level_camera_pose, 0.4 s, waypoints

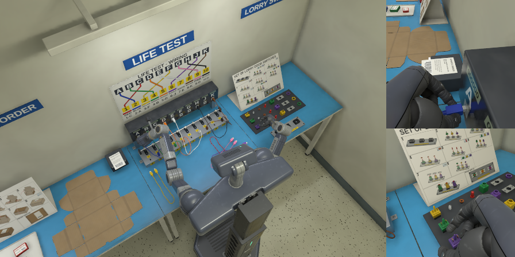R 381 1680 1116, -61 76 21, 32 0 95, 12, tips 15 28 124, 15 66 125, 7 43 74, -10 40 66, -21 39 60. L -431 1680 1014, -36 80 48, 78 -3 63, 1, tips 14 -36 124, 16 -58 126, 7 -45 63, -10 -43 56, -22 -42 51. Base. Camera 1855, -4 84 54, 100 5 0
R595920529439576521532500595012t500500500i500500500m500500500r500500500l500500500 L392920504464580548578497563001t500500500i500500500m500500500r500500500l500500500 B500500500

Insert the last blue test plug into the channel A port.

R595920529439577521532500595011t499501500 L392920504463579549578497563000t506479492i504522491
